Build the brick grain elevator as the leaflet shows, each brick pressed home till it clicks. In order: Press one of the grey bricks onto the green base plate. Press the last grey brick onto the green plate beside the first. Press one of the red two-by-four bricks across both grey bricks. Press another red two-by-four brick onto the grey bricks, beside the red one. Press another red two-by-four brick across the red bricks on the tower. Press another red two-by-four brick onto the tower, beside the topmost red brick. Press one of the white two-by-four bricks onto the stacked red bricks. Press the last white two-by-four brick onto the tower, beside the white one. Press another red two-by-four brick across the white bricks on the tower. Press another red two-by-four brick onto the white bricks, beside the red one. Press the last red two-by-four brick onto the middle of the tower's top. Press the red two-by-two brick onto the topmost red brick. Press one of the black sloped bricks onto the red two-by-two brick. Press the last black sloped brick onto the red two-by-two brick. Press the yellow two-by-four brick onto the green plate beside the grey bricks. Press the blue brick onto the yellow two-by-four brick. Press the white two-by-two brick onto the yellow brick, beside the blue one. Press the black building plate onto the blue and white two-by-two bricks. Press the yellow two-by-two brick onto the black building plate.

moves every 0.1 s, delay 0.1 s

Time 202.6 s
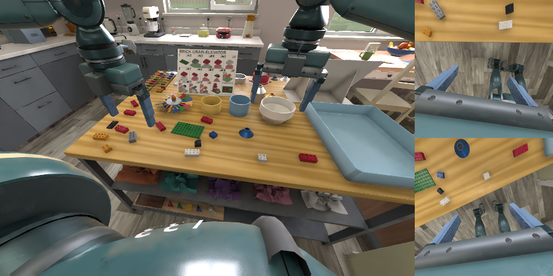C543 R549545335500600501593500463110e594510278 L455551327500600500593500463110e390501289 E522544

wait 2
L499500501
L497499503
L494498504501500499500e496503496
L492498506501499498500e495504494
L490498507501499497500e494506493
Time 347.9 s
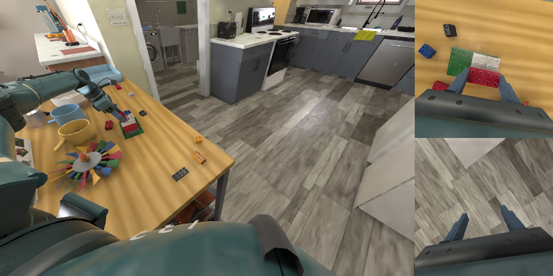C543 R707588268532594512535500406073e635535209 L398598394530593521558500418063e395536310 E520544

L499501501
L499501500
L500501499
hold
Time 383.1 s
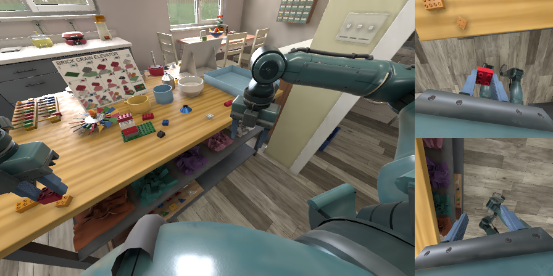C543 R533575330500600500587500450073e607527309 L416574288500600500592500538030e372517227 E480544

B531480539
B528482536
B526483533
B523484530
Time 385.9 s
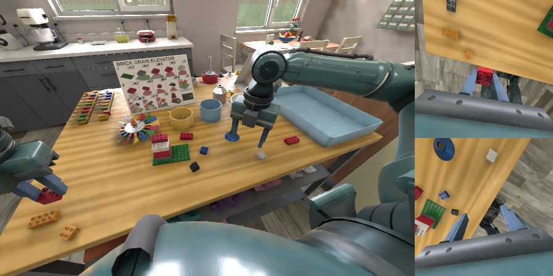C543 R533574330500600501587500450073e606527314 L416574288500600500592500538030e372517228 E480544

hold
hold
R510501506500497500500
R522503514500493500515
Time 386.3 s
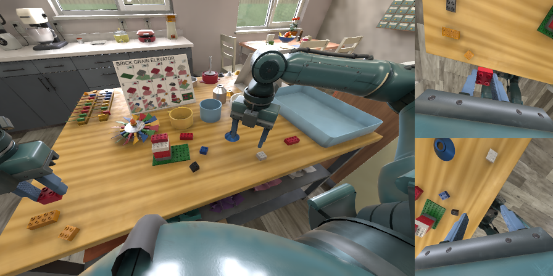C543 R534575330500600501587500451073e606527313 L416574288500600500592500538030e373517227 E480544

R533508521500489500500
R540512526500486500500
R543518528500486500500
R543522528500486500500
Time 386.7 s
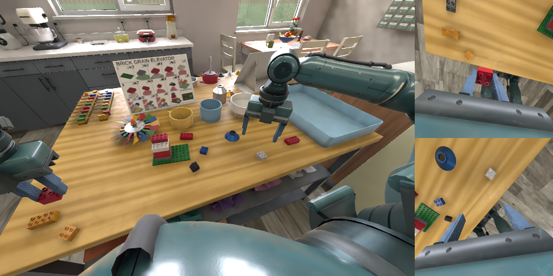C543 R548578340500600500594500466088e613531307 L416574288500600500592500538030e373517227 E480544

R543525527500485500500
R542526526500485500500
R542527526500486500500
R541528526501486499500
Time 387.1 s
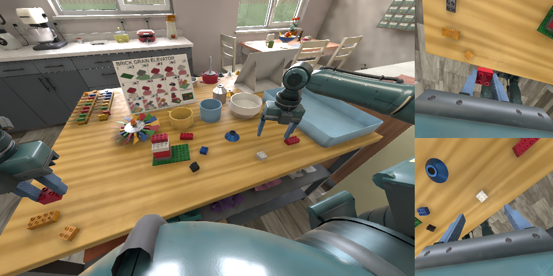C543 R564588350499600500599501484088e619535299 L416574288500600500592500538030e373517227 E480544

R541528526501486499500
R541527527501486500500
R542525527500486500500
R543523527500485500500e496501507
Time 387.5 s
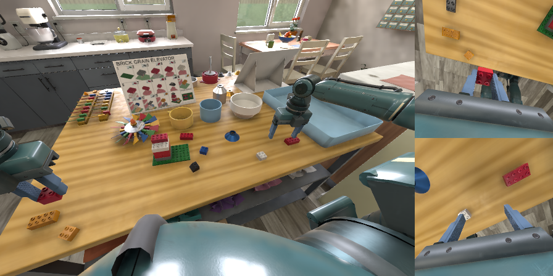C543 R581599361500600500600500503088e620537297 L416574288500600500592500538030e373517227 E480544

R541519527500485500500e494500510
R538514526501487500500e493500511
R530508521501490500500
R522503515501492499500
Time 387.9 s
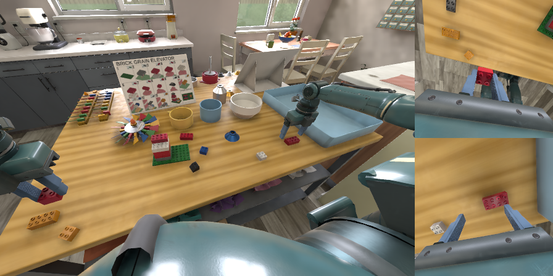C543 R601608373500600499597501525088e618538301 L416574288500600500592500538030e373517227 E480544

R513501509500494499500
R509500506500497500500
hold
R501500501
